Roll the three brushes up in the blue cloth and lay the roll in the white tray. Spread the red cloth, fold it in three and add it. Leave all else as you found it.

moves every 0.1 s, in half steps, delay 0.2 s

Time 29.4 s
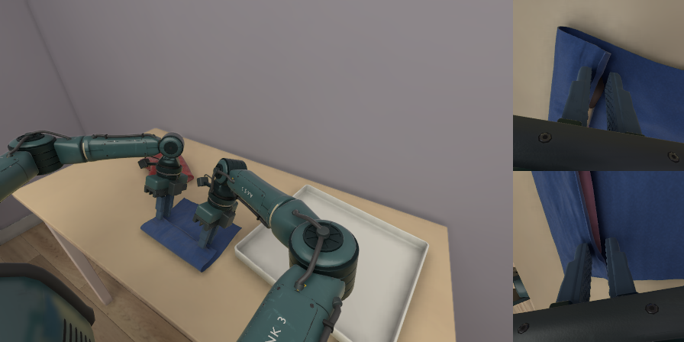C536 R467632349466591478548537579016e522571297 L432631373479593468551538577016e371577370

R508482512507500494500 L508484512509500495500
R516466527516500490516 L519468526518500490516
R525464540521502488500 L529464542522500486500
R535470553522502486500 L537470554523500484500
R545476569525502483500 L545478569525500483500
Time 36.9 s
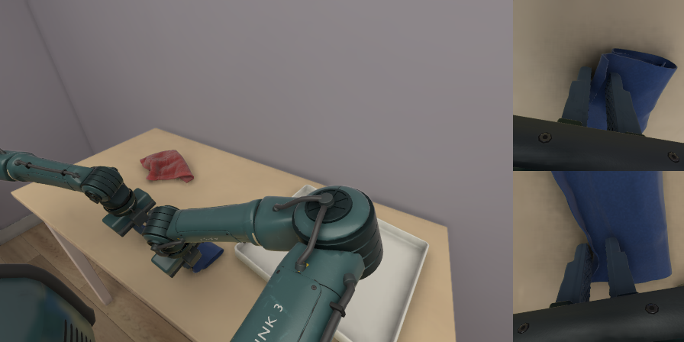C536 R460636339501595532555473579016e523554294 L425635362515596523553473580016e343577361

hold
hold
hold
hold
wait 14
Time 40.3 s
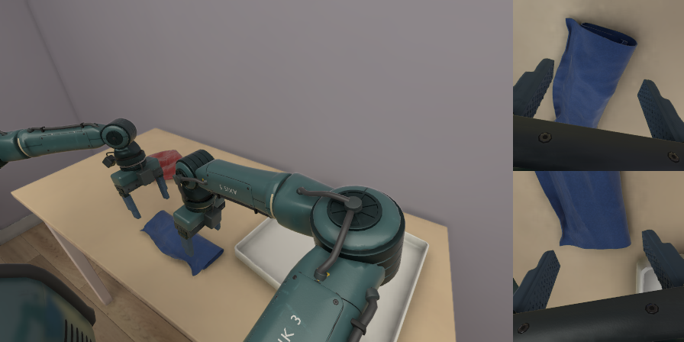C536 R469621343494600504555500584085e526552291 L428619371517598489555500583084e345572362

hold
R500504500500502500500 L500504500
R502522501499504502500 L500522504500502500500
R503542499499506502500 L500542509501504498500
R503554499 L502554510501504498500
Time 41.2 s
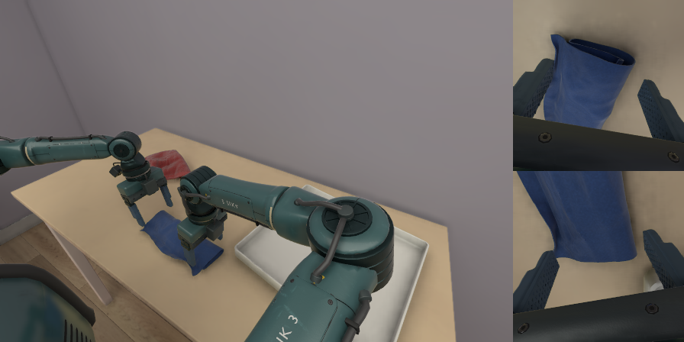C536 R469632343494600504558500582084e526558292 L428630372517598488557500582084e345576362

hold
L500502500
R500500500500500500460 L500500500500500500460
R500500500500500500460 L500500500500500500460
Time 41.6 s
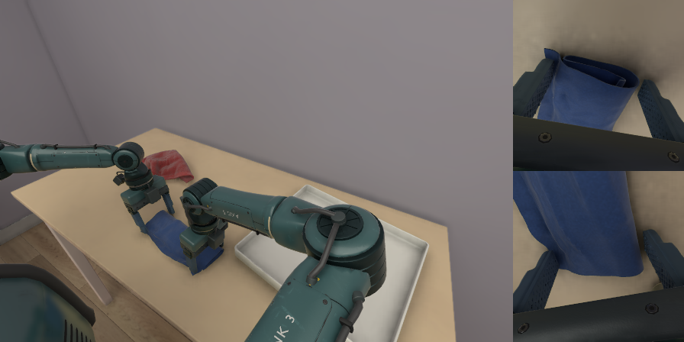C536 R469638343494600504558500581084e526561293 L428636372517598488557500582084e345578362

R500500500500500500460 L500500500500500500460
R500500500500500500460 L500500500500500500490
R500500500500500500490 L500500500500500500490
R500500500500500500490 L500500500500500500490
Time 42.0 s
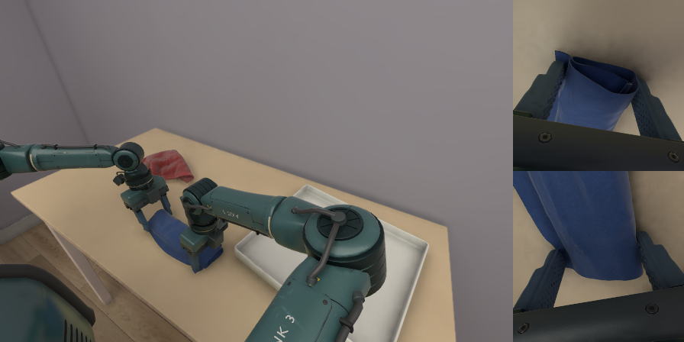C536 R469638343494600504558501581066e526561293 L428636372517598488557500582061e345578362

R500500500501500498490 L500500500500500500490
R500500500501500498490 L500500500500500500490
R500500500500500500490 L500500500500500500490
R500500500500500500490 L500500500500500500490
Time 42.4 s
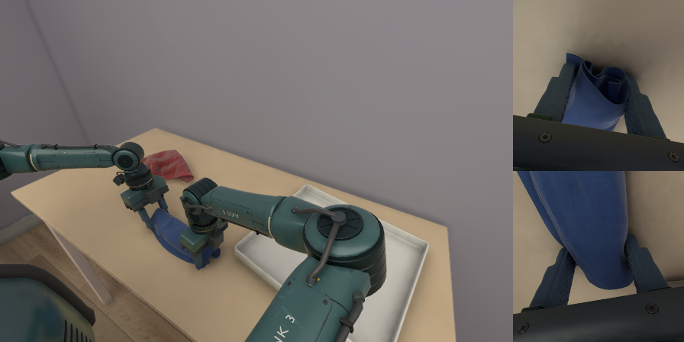C536 R469638343494600504558500581045e526561293 L428636372517598488557500582048e345578362

R501500503500500500490 L500500500500500500490
R500500500500500500490 L500500500500500500490
R500502500500500500490 L500500500500500500490
R500502500500500500490 L500500500500500500490
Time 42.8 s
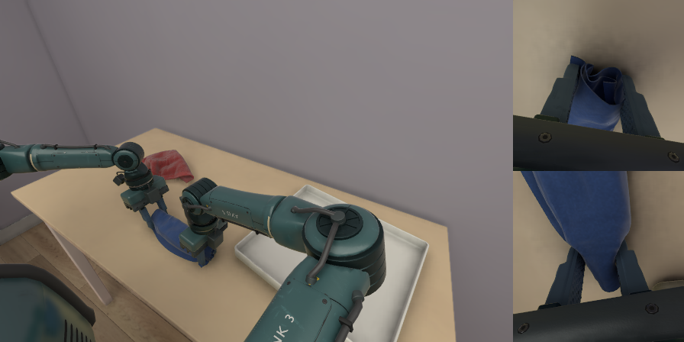C536 R469638343494600504558500581025e526561293 L428636372517598488557500582035e345578362

R500500500500500500492 L500500500500500500490
R500500500500500500493 L500500500500500500490
L500500500500500500493
L500500500500500500495
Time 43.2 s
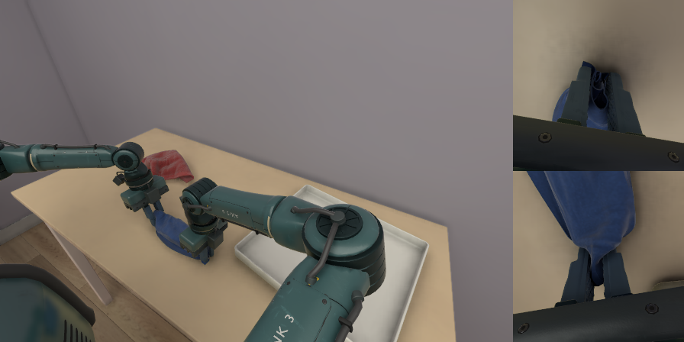C536 R469638343494600504558500581007e526561293 L428636372517598488557500582015e345578362

hold
hold
hold
hold
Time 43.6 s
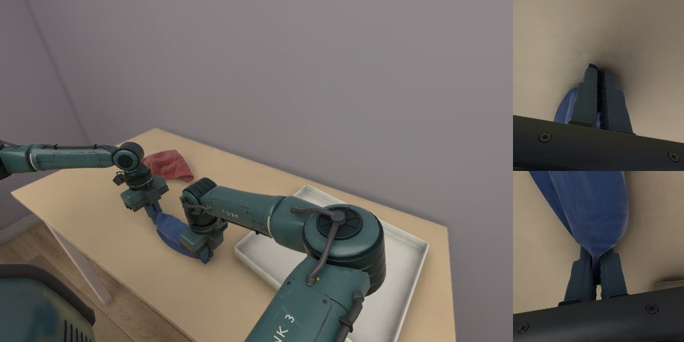C536 R469638343494600504558500581006e526561293 L428636372517598488557500582005e345578362

L500502500500500500490
hold
hold
hold
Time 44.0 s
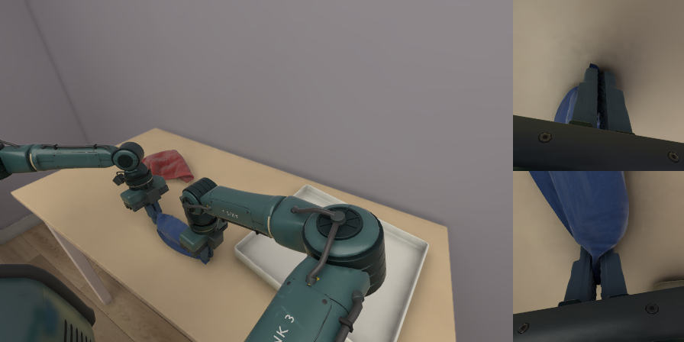C536 R469638343494600504558500581006e526561293 L428636372517598488557500582005e345578362

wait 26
L500500500
hold
hold
hold
hold
hold
R500478500 L501478503
R502452501 L501452503
R505434503 L506432501e505474504
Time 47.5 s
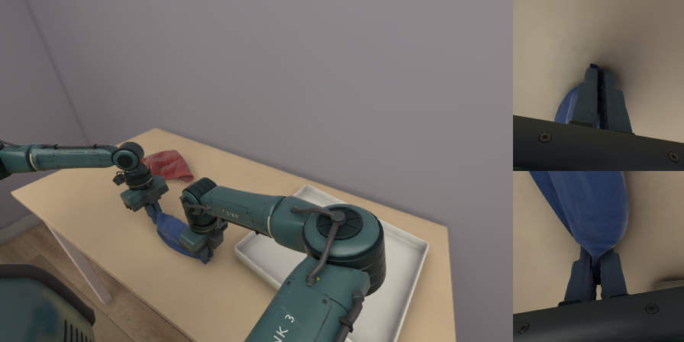C536 R469638343494600504558500581006e526561293 L428636372517598488557500582005e345578362

R514428502 L519424502500502500500e517470510
R539438501500502500500 L545436503e544476520
R564456499 L567458502500502500500
R581470500500502500500 L585470502500502500500
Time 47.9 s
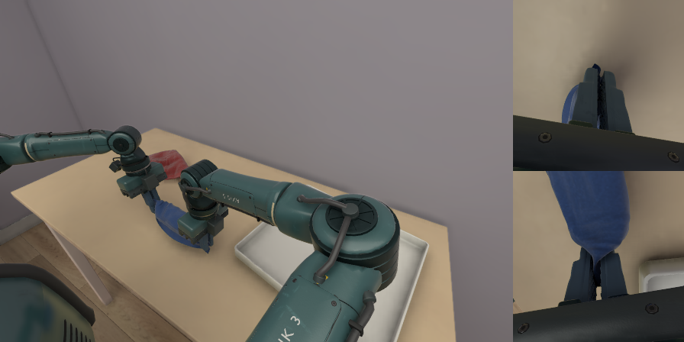C536 R471624343494600504558500581006e527554291 L430623373517598488558499582005e347573363

R590476500 L593476503501502498500
R593482499502502496500 L594484501503502497500
R595486500505504494500e532492453 L596488502507502494500
R595494500510504492500e531494452 L598494503510502492500
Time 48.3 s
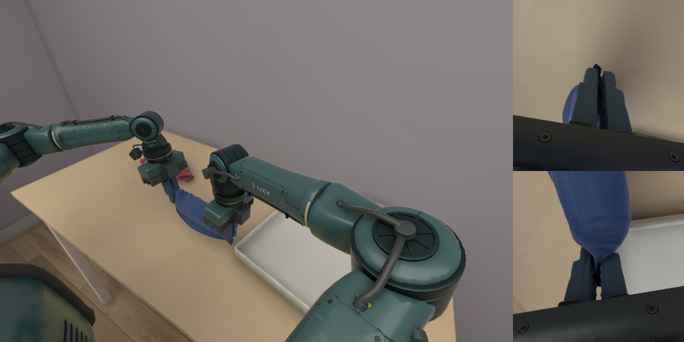C536 R487617343494600504559500580006e535552282 L447615373517598488559500581005e364571369

R597498500513502491500e529496452 L598498501514502489500
R596498498511502490500e529504452 L598498501514502489500e573492494
R597496499512502488500e526506453 L598498501515502487500e574492492
R597500499514502489500e523506455 L598498503515502487500e573496490
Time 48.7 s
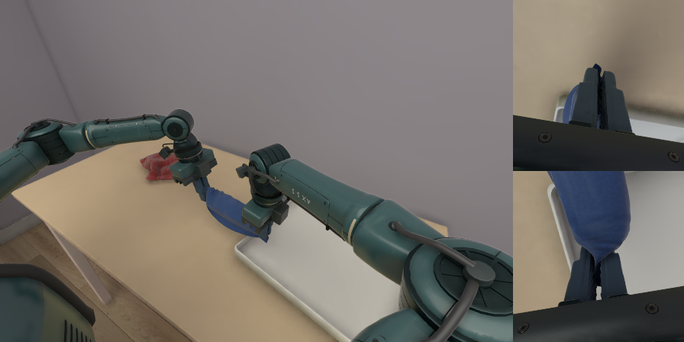C536 R508615343499599511561492579006e542551271 L468613374522597494560491579005e382570370

R597498500514502489500 L598500503514502489500e576500484
R597498500514504489500 L598498501514504489500e574496479
R596500498512504488500 L598500501515504487500
R597498499512502488500 L598498503515502487500
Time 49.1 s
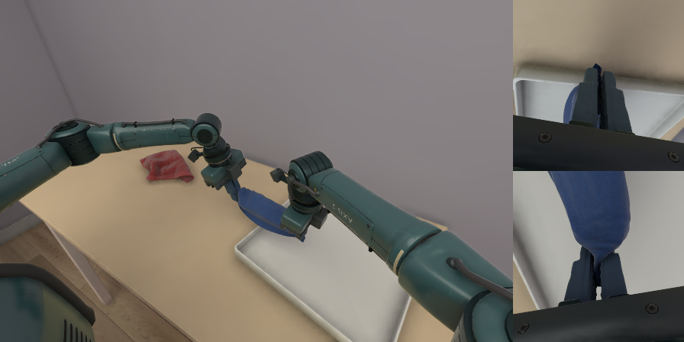C536 R530614343508597521561479576006e548552261 L490613374529596503560479577005e399569368

R597496500514502489500 L598496503514502489500
R596498498514502489500 L596498502514502489500
R591496498511502490500 L591498502514502489500
R572496498510502492500 L573498503513502491500
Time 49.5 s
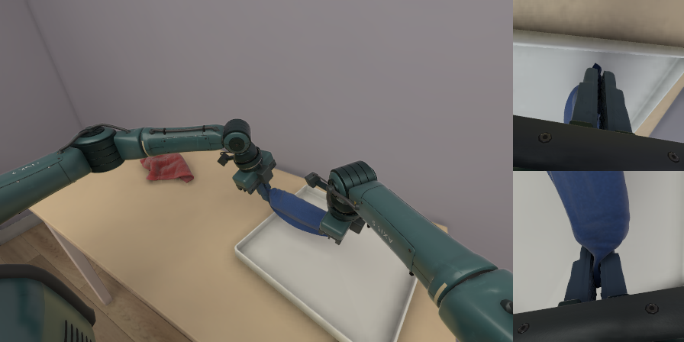C536 R551614343516594530560466572006e551555253 L512613375537592512560466573005e417569361

R548498500507502494500 L552498502510500493500
R527498499504502495500 L528498502504500495500
hold
R500500500 L499500502501500498500
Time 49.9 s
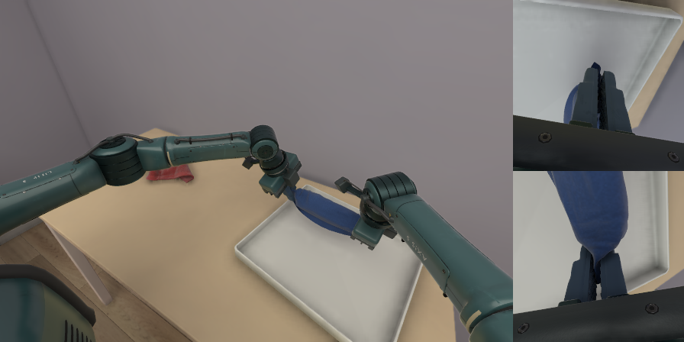C536 R567614343522590537559458569006e552558248 L528612375543588519558457569005e431569351

hold
hold
L500500500
hold
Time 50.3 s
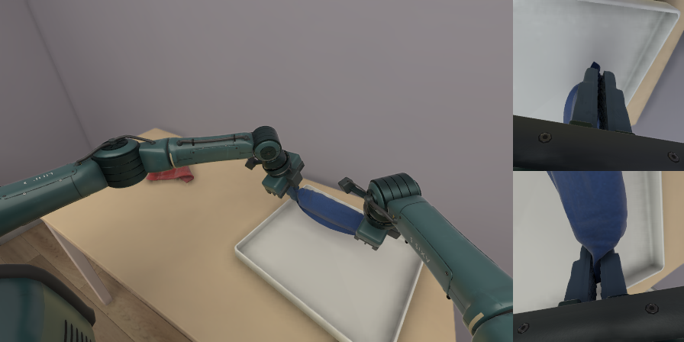C536 R568614343523590538559456568006e553558248 L529612375544588520558456569005e431569350

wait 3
R499504502 L500504500
R499522502503500497500 L502522501503502497500
R501544503507500494500e503510495 L503546503508502493500
R501560503510500493500 L503560503510500492500
R500564500510500492500 L501564503510500492500e489530510
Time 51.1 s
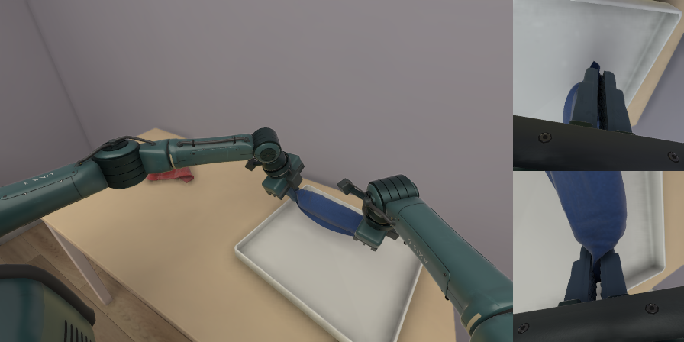C536 R568616343524589538559455568006e553559248 L529614375544587520558455568005e431571351

R493558490507500494500 L496556494507502494500e484522510
R485544484503500497500 L487544485
R480530477503500499500 L480530476501500498500
R476520471 L476522471
